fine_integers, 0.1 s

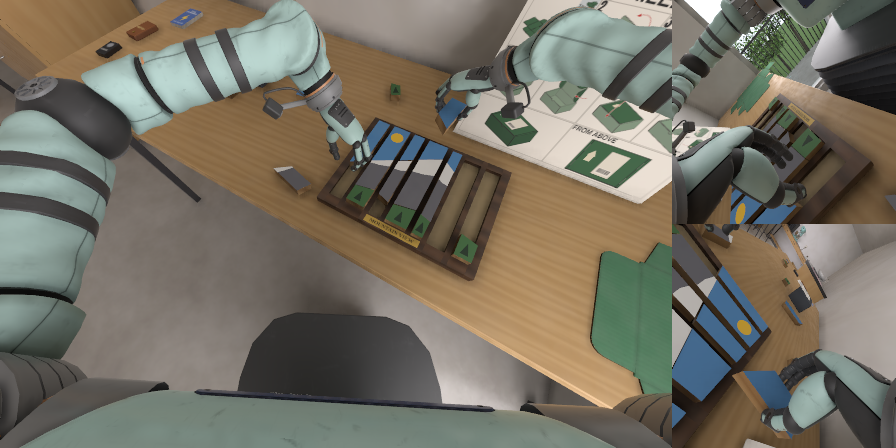R 645 -234 878, 18 -10 -98, 59 81 2, 33, tips 13 17 104, 20 62 105, 5 62 105. L 498 0 878, 1 -1 -100, 48 88 0, 30, tips 13 -18 105, 20 -61 106, 5 -61 105. Base. Camera 193 2 1240, 41 3 -91, 5 -100 -1
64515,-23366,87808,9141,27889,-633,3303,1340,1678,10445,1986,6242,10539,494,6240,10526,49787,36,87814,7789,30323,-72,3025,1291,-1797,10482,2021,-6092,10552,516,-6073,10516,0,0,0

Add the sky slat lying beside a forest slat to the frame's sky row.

59865,-24621,87735,8589,28221,-368,1803,1471,3256,10126,1908,5414,10398,473,5537,10356,50447,5212,87771,7835,30392,-15,2974,1287,-1802,10499,1943,-6048,10571,516,-6021,10562,1,20,4
